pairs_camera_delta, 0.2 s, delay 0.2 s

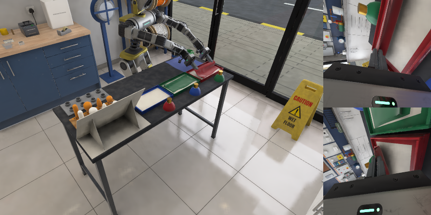R 297 -331 1804, 57 80 -19, -33 43 84, 4. L 447 -416 1907, 58 80 -19, -33 44 84, 3. Base. Camera 967, 0 -77 -64

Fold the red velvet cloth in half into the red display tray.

R: position x=-10 y=+3 z=+16 rotation rx=+5.8 ry=-3.7 rz=+3.6 grip=+2 | L: position x=-10 y=+3 z=+17 rotation rx=+5.7 ry=-3.6 rz=+3.6 grip=+2 | base forward=+0 left=+0 turn_left=+0.0
